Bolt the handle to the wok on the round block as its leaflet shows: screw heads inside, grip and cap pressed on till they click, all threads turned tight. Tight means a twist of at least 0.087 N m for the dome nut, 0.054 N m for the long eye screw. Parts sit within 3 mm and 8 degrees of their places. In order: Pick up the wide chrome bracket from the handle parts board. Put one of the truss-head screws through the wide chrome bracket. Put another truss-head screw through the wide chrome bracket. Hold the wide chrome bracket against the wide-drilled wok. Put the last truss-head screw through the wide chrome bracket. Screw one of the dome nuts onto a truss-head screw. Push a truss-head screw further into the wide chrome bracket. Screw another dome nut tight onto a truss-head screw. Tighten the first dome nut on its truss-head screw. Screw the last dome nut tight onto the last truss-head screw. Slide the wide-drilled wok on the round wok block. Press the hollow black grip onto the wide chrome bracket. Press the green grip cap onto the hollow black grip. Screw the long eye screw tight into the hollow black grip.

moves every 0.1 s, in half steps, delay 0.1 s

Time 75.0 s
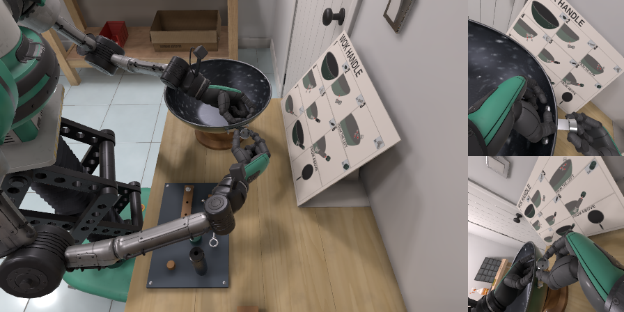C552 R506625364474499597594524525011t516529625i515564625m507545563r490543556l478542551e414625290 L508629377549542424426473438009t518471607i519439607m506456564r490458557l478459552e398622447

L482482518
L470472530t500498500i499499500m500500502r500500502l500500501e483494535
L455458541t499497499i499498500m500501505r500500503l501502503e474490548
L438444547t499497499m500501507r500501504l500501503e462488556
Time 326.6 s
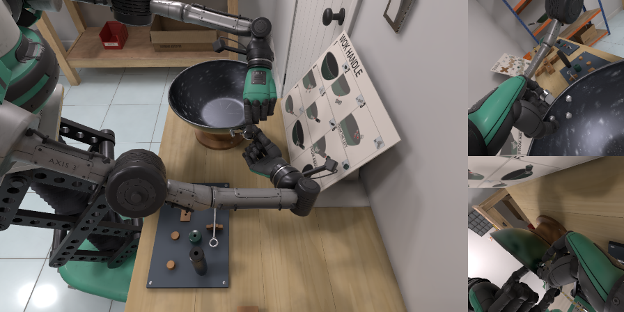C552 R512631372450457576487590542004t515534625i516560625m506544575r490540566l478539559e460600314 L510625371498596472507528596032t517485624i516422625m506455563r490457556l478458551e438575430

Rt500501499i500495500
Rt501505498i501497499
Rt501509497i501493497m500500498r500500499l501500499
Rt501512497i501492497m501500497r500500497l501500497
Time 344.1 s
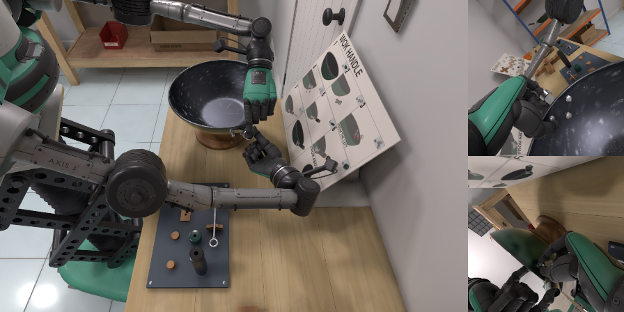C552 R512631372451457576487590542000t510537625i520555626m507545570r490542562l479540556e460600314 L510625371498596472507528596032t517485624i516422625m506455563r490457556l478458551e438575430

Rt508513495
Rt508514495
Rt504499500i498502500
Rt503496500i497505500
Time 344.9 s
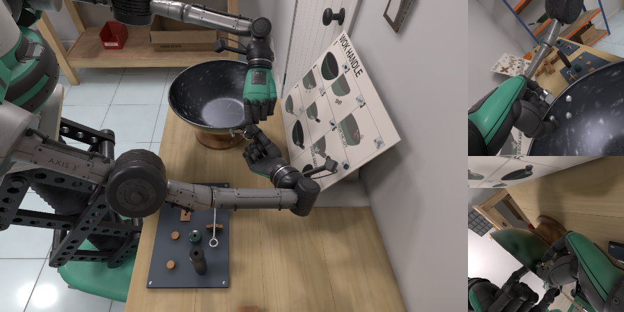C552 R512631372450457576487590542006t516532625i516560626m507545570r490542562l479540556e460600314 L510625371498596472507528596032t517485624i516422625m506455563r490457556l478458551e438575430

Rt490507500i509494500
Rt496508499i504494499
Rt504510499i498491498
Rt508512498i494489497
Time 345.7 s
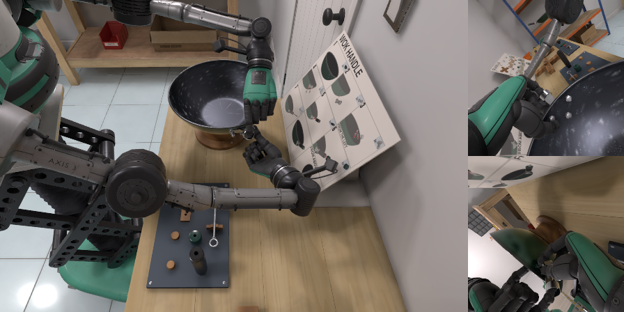C552 R512631372451457576487590542000t509539625i523553626m507545570r490542562l479540556e460600314 L510625371498596472507528596032t517485624i516422625m506455563r490457556l478458551e438575430

Rt508508498
Ri497493497
Rt508509497
hold
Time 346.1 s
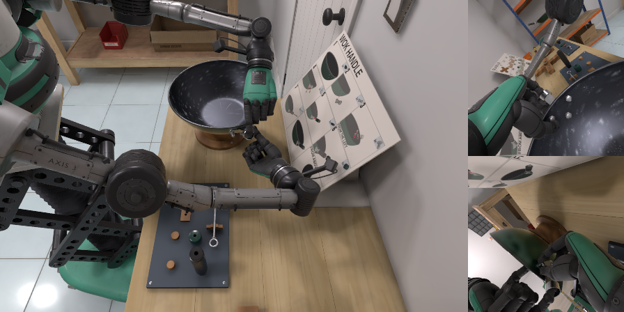C552 R512631372450457576487590542000t510538625i522554626m507545570r490542562l479540556e459600314 L510625371498596472507528596032t517485624i516422625m506455563r490457556l478458551e438575430

Rt508510497
Rt505513496i499489495
Rt502508498i500494497
Rt498501499i502501499
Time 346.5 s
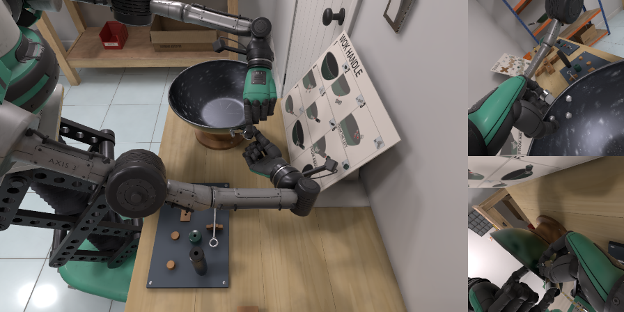C552 R512631372450457576487590542000t511537625i521555626m507545570r490542562l479540556e460600314 L510625371498596472507528596032t517485624i516422625m506455563r490457556l478458551e438575430

Rt496497500i503504500
Rt498496499
Rt501496499i499504500
Rt505497500i496503500
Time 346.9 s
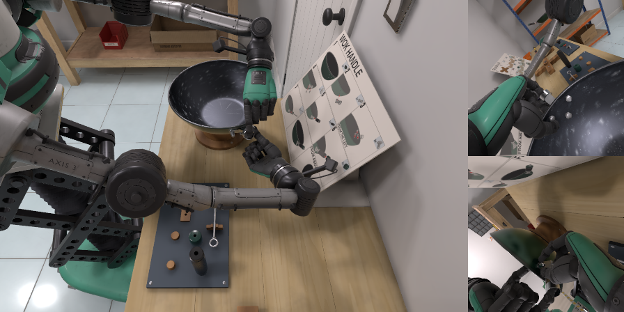C552 R512631372450457576487590542002t507535624i523558625m507545570r490542562l479540556e460600314 L510625371498596472507528596032t517485624i516422625m506455563r490457556l478458551e438575430

Rt506497500i495503500
Rt499500500i501500500
Rt501500500i499500500m500499503r500500502l500500502
Rt503500500i497501500m500499504l500498503
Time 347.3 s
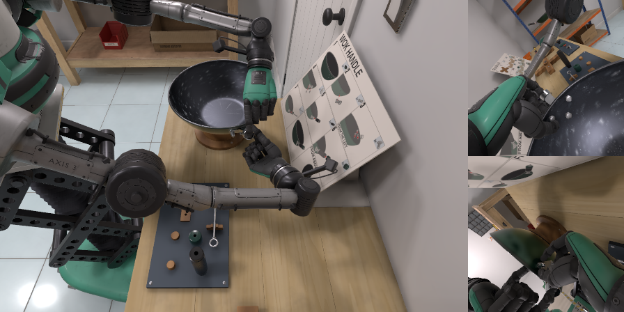C552 R512631372450457576487590542006t512532624i520561625m507545570r490542562l479540556e460600314 L510625371498596472507528596032t517485624i516422625m506455563r490457556l478458551e438575430

Rm500499504
Rr500499501l500499502
Ri498500500r500499501
hold
Ri499500500r500499501
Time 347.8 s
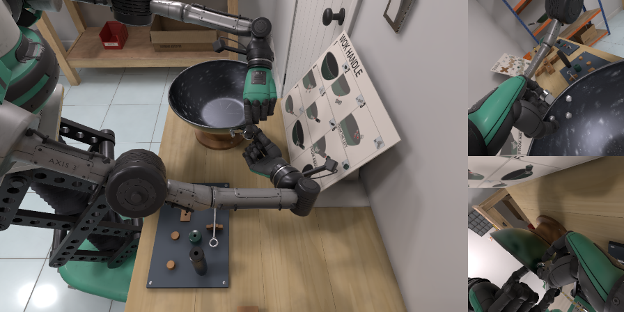C552 R512631372450457576487590542006t515532624i516562625m507544574r490541565l479539559e460600314 L510625371498596472507528596032t517485624i516422625m506455563r490457556l478458551e438575430

hold
Rr500499501
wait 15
Rt500501500i500499500
Rt500505500i500496500
hold
Rt500502500i501495500
Rt500499500i501495500
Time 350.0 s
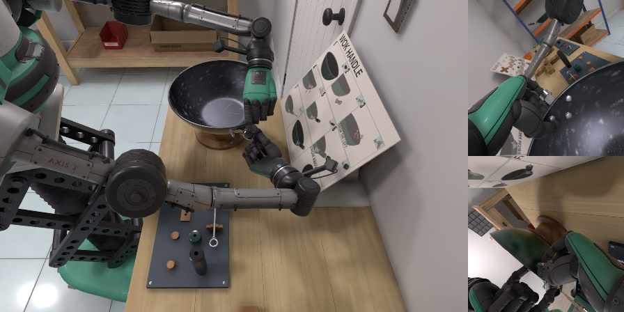C552 R512631372450457576487590542002t515534625i516559626m507544574r490540566l479539559e460600314 L510625371498596472507528596032t517485624i516422625m506455563r490457556l478458551e438575430

Rt500505499i500497499
Rt501510497i501494497m500499498r500500498l500501499
Rt501515496i501490496m500500497r500500497l501500497
Rt502513496i502490496
Rm500500497r500500497l501501497
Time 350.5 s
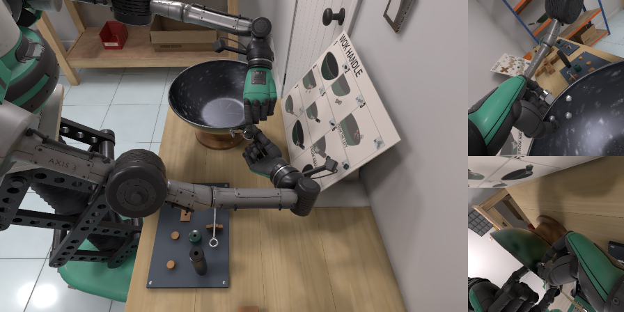C552 R512631372450457576487590542000t514536624i516557625m507544572r490540564l479539557e460600314 L510625371498596472507528596032t517485624i516422625m506455563r490457556l478458551e438575430

Rm500500497r500500497l501500497
Rm500500497
Rm500500497r500500497l500500498
hold
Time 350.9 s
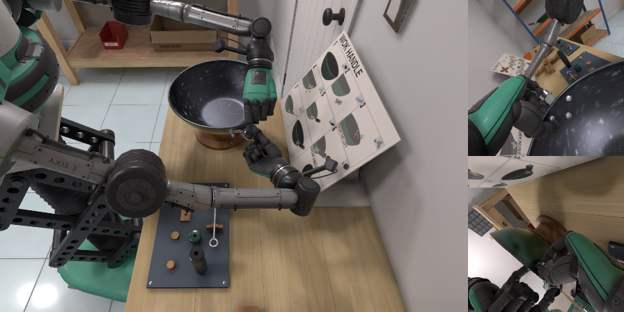C552 R512631372450457576487590542000t515536624i516557625m507544569r491540560l480539554e460600314 L510625371498596472507528596032t517485624i516422625m506455563r490457556l478458551e438575430

Rm500500497r500501497l500501498
hold
Rm500500497l500501498
Rm500500497r499501499
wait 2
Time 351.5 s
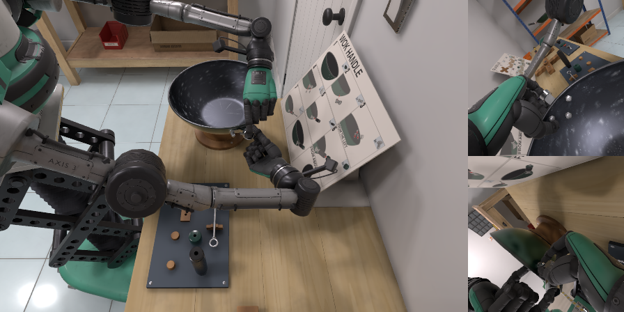C552 R512631372450457576487590542000t515536624i516557625m507544564r491541557l479541551e459600314 L510625371498596472507528596032t517485624i516422625m506455563r490457556l478458551e438575430

Rm500501499r500501499l500501499
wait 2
Rt501508497i501492497m500499501r500499501l500499501
Rt500497500i500503500m500499502r500499502l500499502
Rt499495500i501505500m500499503r500499503
Rt496497500i504504500m500500503r500500503l501500502
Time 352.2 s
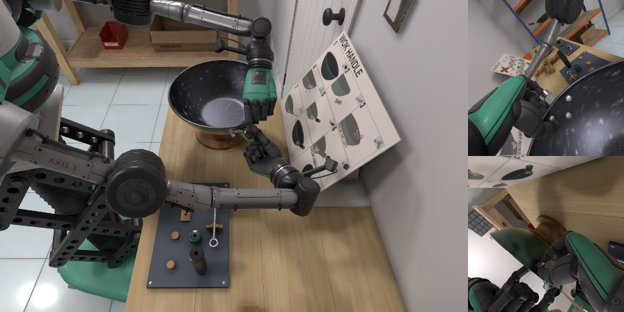C552 R512631372450457576487590542002t515534624i516558625m507544564r490541557l478541552e459600314 L510625371498596472507528596032t517485624i516422625m506455563r490457556l478458551e438575430

Rt492501500i507500500m500500503l501500502
Rt490505500i509496500r500500502
Rt493506500i507494500m500500502l500499501
Rt499507499i502493499r500500502l500499501
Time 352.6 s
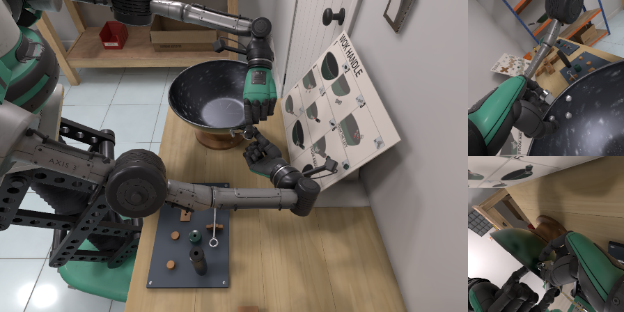C552 R512631372450457576487590542002t506535625i525558625m507544567r490541560l479541554e460600314 L510625371498596472507528596032t517485624i516422625m506455563r490457556l478458551e438575430

Rt505510499i496490498
Rt509512498i494488496m500500501
Rt511508499i496493498l501500501
hold
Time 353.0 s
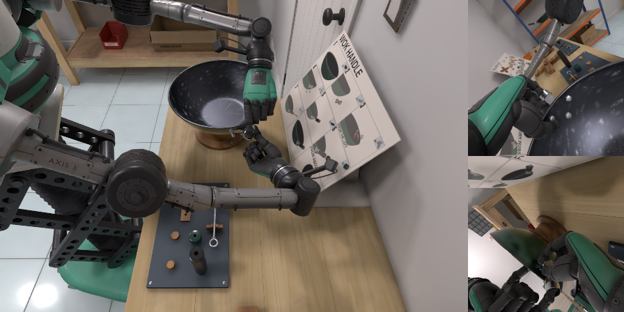C552 R512631372451457576487590542000t507540625i523552625m507544568r490541562l479540555e460600314 L510625371498596472507528596032t517485624i516422625m506455563r490457556l478458551e438575430

Rt510508498i497493497
Rt509509497i497492496
Rt509510496i497491495
Rt508511495i497490495m500500501r500499501
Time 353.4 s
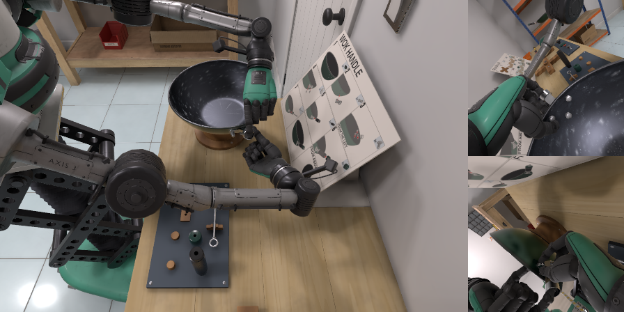C552 R512631372450457576487590542000t512537625i521555625m507544569r490541562l479540556e459600314 L510625371498596472507528596032t517485624i516422625m506455563r490457556l478458551e438575430

Rt508512495
hold
Rt507514496i500489496
Rt503500500i499502500
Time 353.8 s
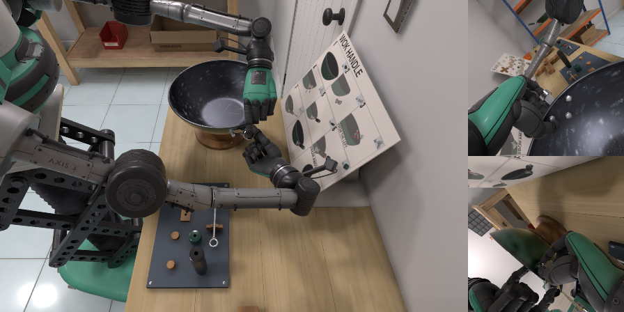C552 R512631373450457576487590542000t515536625i517556625m507544570r490540563l479540556e459600314 L510625371498596472507528596032t517485624i516422625m506455563r490457556l478458551e438575430

Rt503497500i499505500
Rt502496499i499505500
Rt498497500i501504500
Rt492499500i505501500
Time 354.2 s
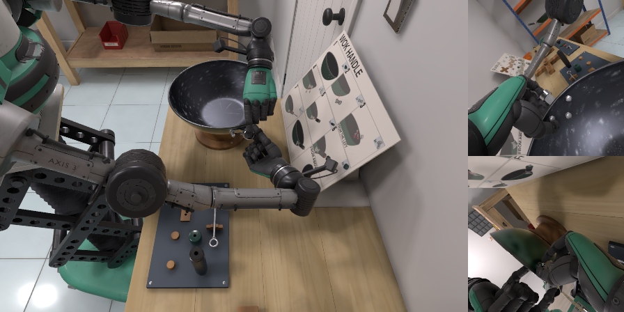C552 R512631372451457576487590542004t517533624i516560625m507544570r490540563l479540556e460600314 L510625371498596472507528596032t517485624i516422625m506455563r490457556l478458551e438575430

Rt489503500i510497500
Rt489506500i510494500
Rt495507500i505493500
Rt503509499i499491498
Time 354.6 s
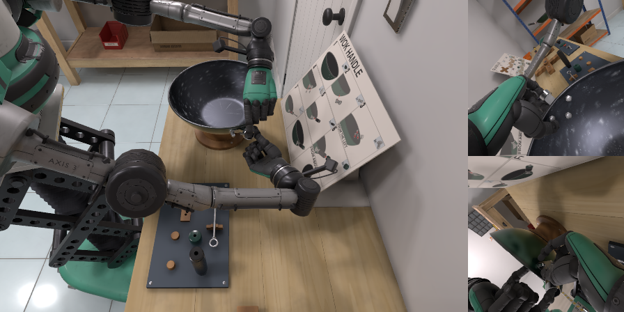C552 R512631372451457576487590542000t505536625i527556625m507544570r490540563l479540556e460600314 L510625371498596472507528596032t517485624i516422625m506455563r490457556l478458551e438575430

Rt508512498i494489497
Rt510511497i495489496
Rt510507499i496494498
hold
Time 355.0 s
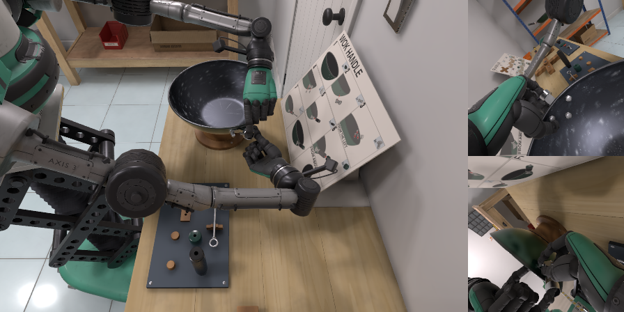C552 R512631372450457576487590542000t508540625i523552625m507544570r490540563l479540556e460600314 L510625371498596472507528596032t517485624i516422625m506455563r490457556l478458551e438575430

Rt510508498i497493497
Rt510510497i497492496
Rt509511496
Rt509512495i497490495
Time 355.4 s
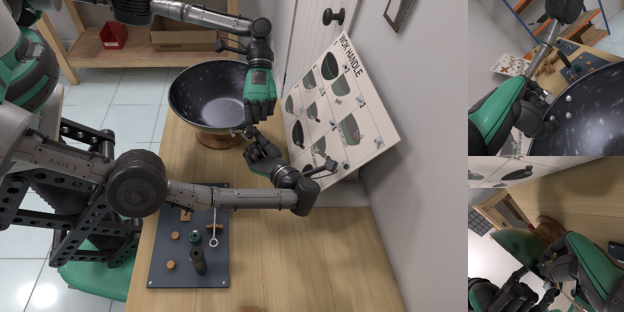C552 R512631372450457576487590542000t511537625i520555625m507544570r490540563l479540556e460600314 L510625371498596472507528596032t517485624i516422625m506455563r490457556l478458551e438575430

hold
Rt508513495
Ri501489496
Rt503498499i499503500
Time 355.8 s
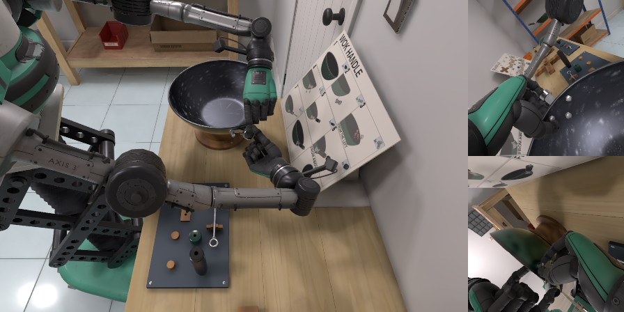C552 R512631373450457576487590542000t515536625i516556625m507544570r490540563l479540556e460600314 L510625371498596472507528596032t517485624i516422625m506455563r490457556l478458551e438575430

Rt502496500i499506500
Rt500496500
Rt495498500i504503500
Rt490501500i509499500
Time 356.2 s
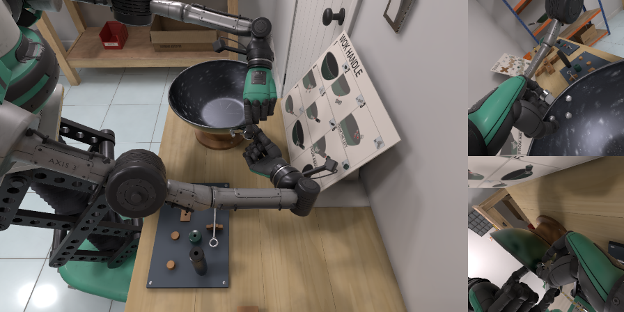C552 R512631372450457576487590542005t516532625i516561625m507544570r490540563l479540556e460600314 L510625371498596472507528596032t517485624i516422625m506455563r490457556l478458551e438575430

Rt488505500i510495500
Rt492507500i507494500
Rt500508499i501492499
Rt506511498i496490497
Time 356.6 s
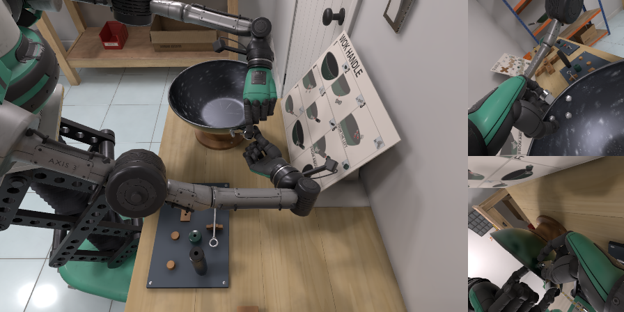C552 R512631372451457576487590542000t506538625i526555625m507544570r490540563l479540556e460600314 L510625371498596472507528596032t517485624i516422625m506455563r490457556l478458551e438575430

Rt509512498i494488496
Rt510507499i496493498
Ri497494498
Rt510507498
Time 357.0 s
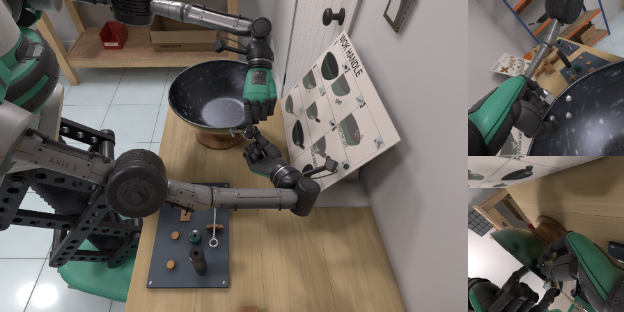C552 R512631372451457576487590542000t508539625i523553625m507544570r490540563l479540556e460600314 L510625371498596472507528596032t517485624i516422625m506455563r490457556l478458551e438575430

Rt510509497i498492496
Ri497491496
Rt509511496
Rt509512495i497490495
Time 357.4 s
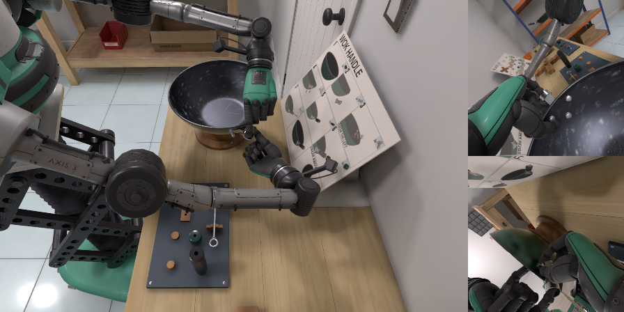C552 R512631372450457576487590542000t511537625i520555625m507544570r490540563l479540556e460600314 L510625371498596472507528596032t517485624i516422625m506455563r490457556l478458551e438575430

hold
hold
Rt503499500i499502500
Rt502496500i499505500
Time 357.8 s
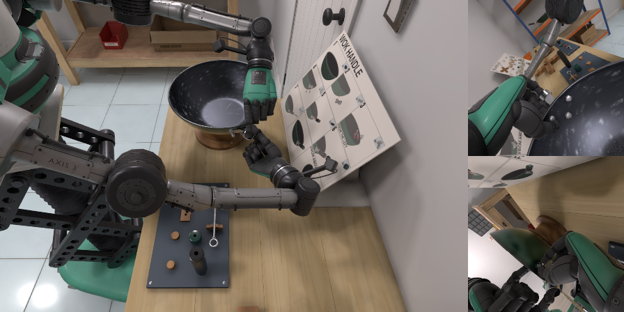C552 R512631372450457576487590542000t515536625i516556625m507544570r490540563l479540556e460600314 L510625371498596472507528596032t517485624i516422625m506455563r490457556l478458551e438575430

Ri499505500
Rt498497500i502504500
Rt492500500i507500500
Rt488504500i510497500
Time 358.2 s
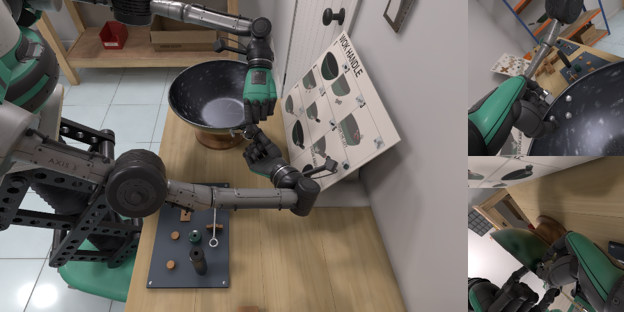C552 R512631372450457576487590542006t515532625i517561625m507544570r490540563l479540556e460600314 L510625371498596472507528596032t517485624i516422625m506455563r490457556l478458551e438575430

Rt489506500i509494500
Rt497508500i504493500
Rt505510499i498491498
Rt509512497i494488496
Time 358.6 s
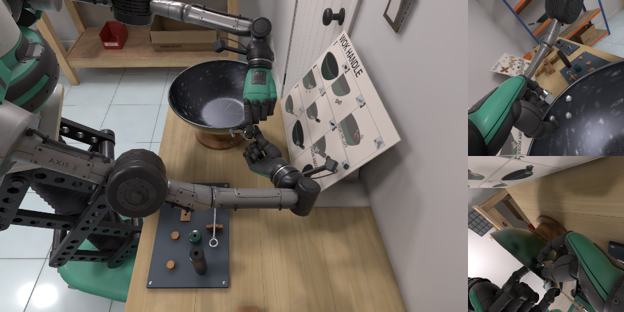C552 R512631372450457576487590542000t506538625i527555625m507544570r490540563l479540556e460600314 L510625371498596472507528596032t517485624i516422625m506455563r490457556l478458551e438575430

Rt511507498i495492497
hold
Rt509507498i497493497
Rt509509498
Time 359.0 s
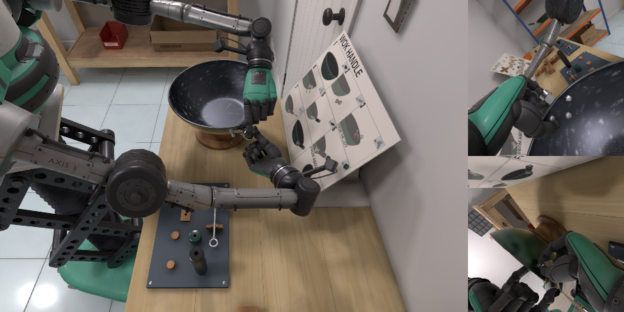C552 R512631372450457576487590542000t509538625i523553625m507544570r490540563l479540556e460600314 L510625371498596472507528596032t517485624i516422625m506455563r490457556l478458551e438575430

Rt509510497
Rt509511496i497491496
Rt509512496
Rt509513495
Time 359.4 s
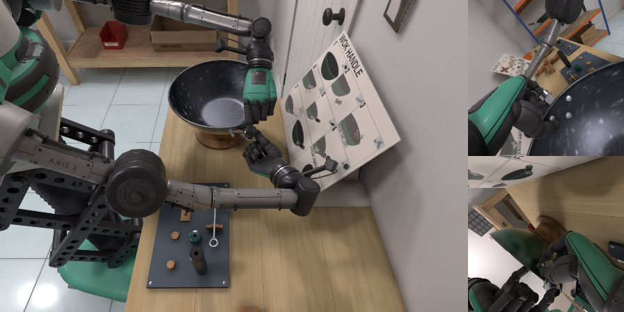C552 R512631372450457576487590542000t512536625i518555625m507544570r490540563l479540556e460600314 L510625371498596472507528596032t517485624i516422625m506455563r490457556l478458551e438575430

Ri500489496
Rt503500499i498501500
Rt503498500i499504500
Rt502496500i499505500
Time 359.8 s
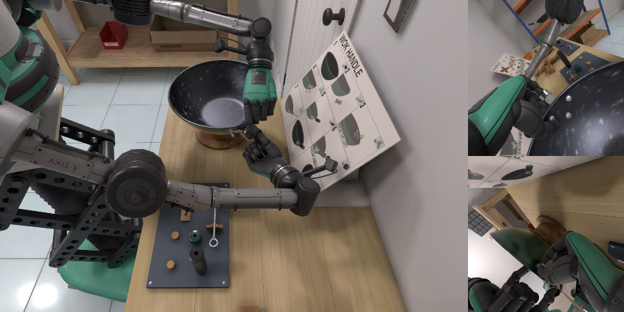C552 R512631372450457576487590542001t516535625i516557625m507544570r490540563l479540556e460600314 L510625371498596472507528596032t517485624i516422625m506455563r490457556l478458551e438575430

Rt499497500i500504500
Rt494499500i505502500
Rt489502500i509498500
Rt488505500i510495500
